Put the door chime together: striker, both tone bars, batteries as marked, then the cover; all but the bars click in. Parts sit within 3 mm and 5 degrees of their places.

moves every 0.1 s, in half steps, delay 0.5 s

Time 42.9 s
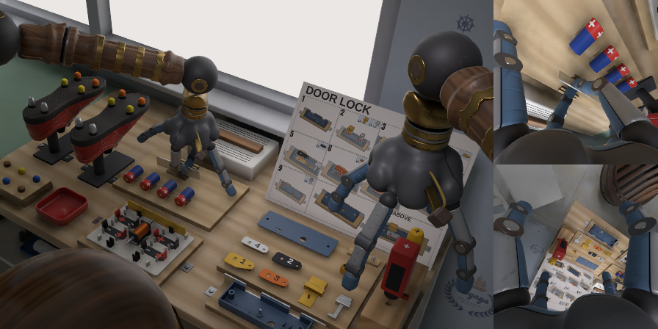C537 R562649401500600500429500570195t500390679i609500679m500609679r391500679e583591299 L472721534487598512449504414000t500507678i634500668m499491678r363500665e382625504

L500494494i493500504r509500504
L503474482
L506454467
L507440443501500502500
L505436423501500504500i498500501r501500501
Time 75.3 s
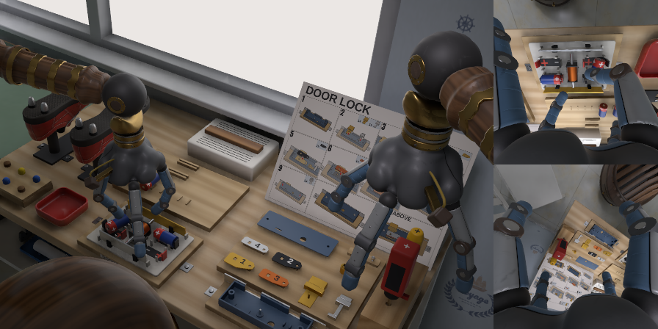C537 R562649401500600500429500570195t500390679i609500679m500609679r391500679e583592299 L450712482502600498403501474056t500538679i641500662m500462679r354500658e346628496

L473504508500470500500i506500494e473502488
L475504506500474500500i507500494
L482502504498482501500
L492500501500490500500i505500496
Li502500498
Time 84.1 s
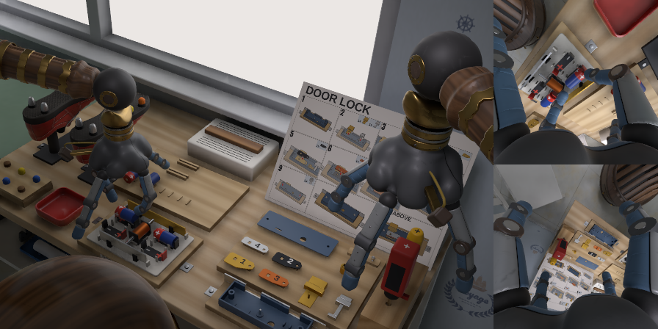C537 R562649401500600500429500570195t500390679i609500679m500609679r391500679e583592299 L443714491499600499414500552045t500532680i645500658m500467679r355500658e341623494

Lt500498500i500500499m500502500r500500499
Lt500495497i499500501m500508496r501500501
L499500498t500490494i495500505m500516491r504500504
Lt500502502i501500500m500497502r499500499
L499500498t500506504r498500498
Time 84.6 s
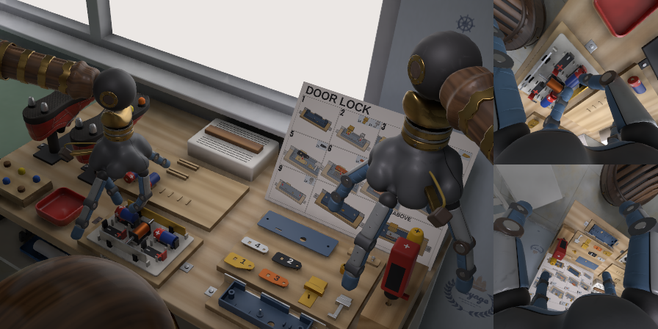C537 R562649401500600500429500570195t500390679i609500679m500609679r391500679e583592299 L443715491499600499414500552021t500520679i646500658m500479679r354500658e341623494

L499500498
L499500498i503500497
L499500498
L499500498
L499500498i504500497
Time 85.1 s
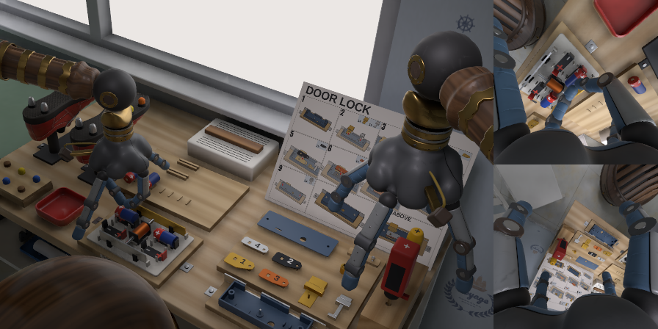C537 R562649401500600500429500570195t500390679i609500679m500609679r391500679e583592299 L443715491499600499414500552000t500512675i643500661m500492673r358500661e341624494

L499502498
L499508498i502500498
L499516498
L499520498
L499526498
L499526498
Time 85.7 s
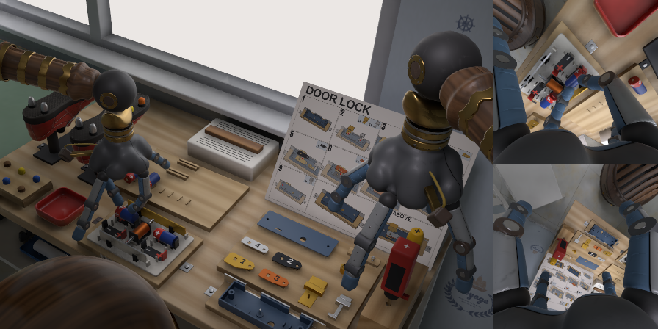C537 R562649401500600500429500570195t500390679i609500679m500609679r391500679e583592299 L443715491499600499414500552017t500519679i644500659m500481679r354500658e341624494

L499528498
Lt500501501
L497528499t500498500i499500501m500503499r500500501
Lt500494497i494500505m500510495r505500504
Lt500489494i493500506m500517491r508500506
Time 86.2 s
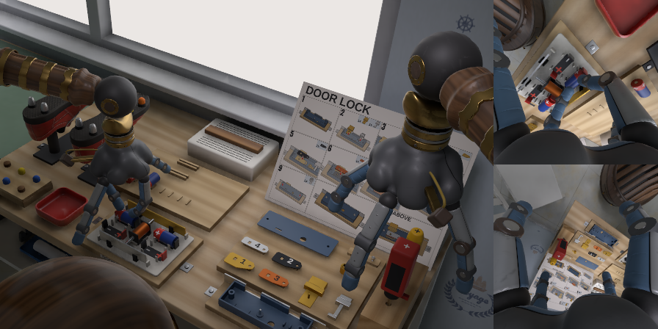C537 R562649400500600500429500570195t500390679i609500679m500609679r391500679e583592300 L443719491499600499414500552017t500518678i646500657m500481678r354500658e342626494

L501520496t500490494i494500505m500516490
L506486494t500499499i499500501m500502497r501500501
L508450499t500515504i504500497m500483505r496500497e501472502
L509426529500500500500t500523506i506500495m500473508r494500496e511450507
L514424556501500504500t500520505m500475507r494500496
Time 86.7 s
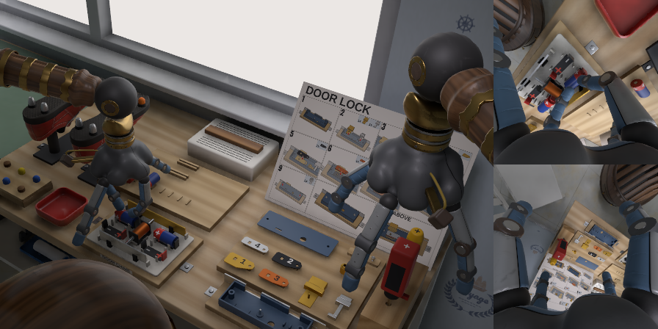C537 R562649400500600500429500570195t500390679i609500679m500609679r391500679e583592300 L443719491498600500414499552012t500516677i645500659m500484676r355500659e342627494

L520450582502500506500i502500498
L523480598502500506500
L526506601502500506500i502500498r499500499e555500520
L524524595502500506500e556506518
L515536569
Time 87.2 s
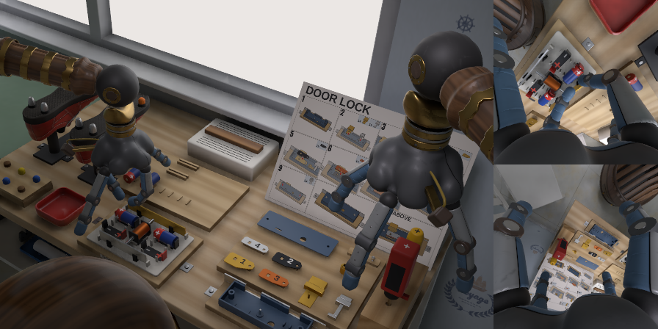C537 R562649401500600500429500571195t500390679i609500679m500609679r391500679e582592299 L444709496498600499414498552034t500528678i645500659m500475677r356500659e344618495

L508540537
L503528516
L502514506
hold
hold
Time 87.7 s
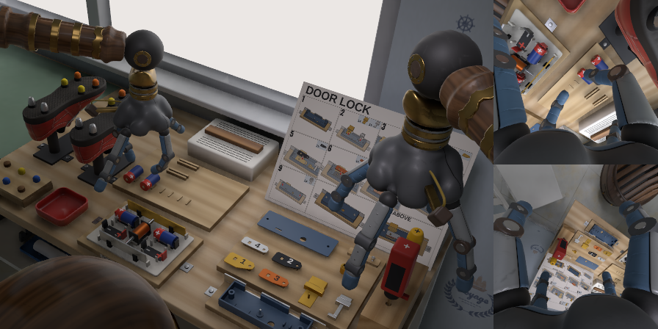C537 R562649401500600500429500571195t500390679i609500679m500609679r391500679e583592299 L450708522492600499415494552050t500535679i644500660m500465679r355500659e356618500

L499498498
hold
L499500498501500502500t500496500i502500498m500503500
L501514497502500506500t500494500m500505500
L503530495502500512500t500494500m500505500
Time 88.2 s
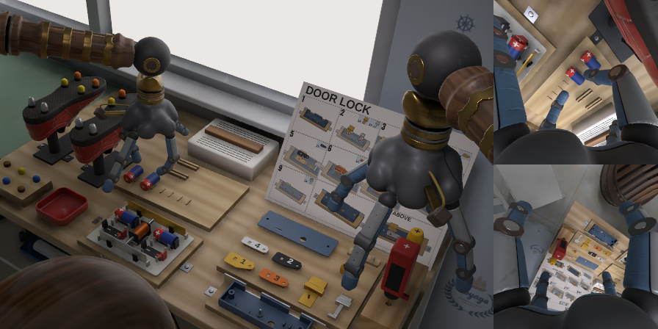C537 R561649401500600500429500570195t500390679i609500679m500609679r391500679e583592299 L451714526492600500415494552050t500535679i644500660m500465679r355500659e358621500

L503538495501500510500t500494500m500505500
L501538497502500506500t500494500m500505500
L499532496501500504500t500494500m500505500e518514503
L499522496t500494500m500505500e513508502
L499508498t500494500m500505500
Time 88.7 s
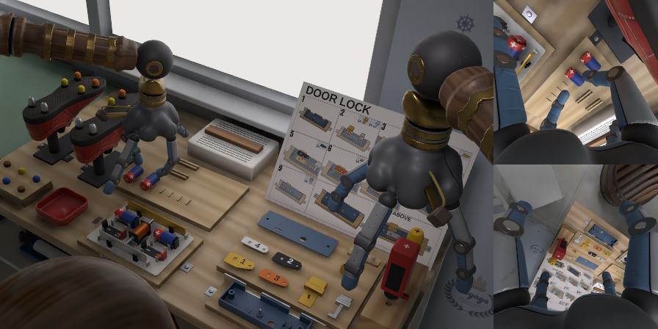C537 R561649401500600500429500571195t500390679i609500679m500609679r391500679e583592299 L451717526488599501415489552040t500529679i643500660m500469679r355500659e361622501

L499502498t500494500m500506500
Lt500499499m500506499
Lm500506500
Lt500493496m500507496r499500499
Lt500484492i499500500m500516490r502500502
